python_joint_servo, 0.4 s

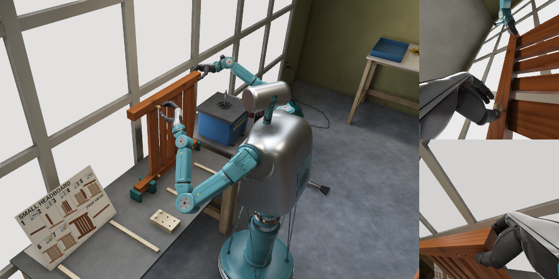R joints 90 50 -49 75 112 -56 43, 642 -216 542, 0 94 -34, 100 0 0, 38, tips 15 18 124, 20 71 126, 5 72 125. L joints 44 39 -21 130 5 -27 -5, 573 169 536, 100 -2 2, 3 71 -71, 25, tips 15 -26 125, 20 -67 125, 4 -66 125. Torso joints 243. Base. Camera -380 1364 1474, 40 -70 -59, -85 -53 6
right.servo_j([1.578, 0.865, -0.847, 1.313, 1.954, -0.973, 0.758])
right.gripper.move(0.038)
right.move_thumb(0.015, 0.018, 0.124)
right.move_index(0.020, 0.071, 0.126)
right.move_middle(0.005, 0.072, 0.125)
left.servo_j([0.763, 0.678, -0.368, 2.274, 0.083, -0.471, -0.081])
left.gripper.move(0.025)
left.move_thumb(0.015, -0.026, 0.125)
left.move_index(0.020, -0.067, 0.125)
left.move_middle(0.004, -0.066, 0.125)
torso.move(0.243)
base.move(0.000, 0.000, 0.000)

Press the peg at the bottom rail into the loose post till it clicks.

right.servo_j([1.578, 0.863, -0.848, 1.311, 1.955, -0.976, 0.756])
right.gripper.move(0.024)
right.move_thumb(0.017, 0.057, 0.111)
right.move_index(0.019, 0.047, 0.118)
right.move_middle(0.005, 0.055, 0.119)
left.servo_j([0.758, 0.675, -0.367, 2.278, 0.078, -0.472, -0.082])
left.gripper.move(0.016)
left.move_thumb(0.015, -0.032, 0.125)
left.move_index(0.021, -0.063, 0.125)
left.move_middle(0.004, -0.062, 0.125)
